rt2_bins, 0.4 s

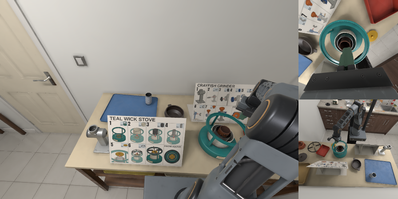R 419 -297 285, 13 -11 -98, -63 -78 0, 0. Base. Head 2 43. Camera 23 170 751, 73 3 -68, 4 -100 0

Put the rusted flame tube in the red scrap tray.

0 127 142 95 128 128 133 146 128 128 128 128 128
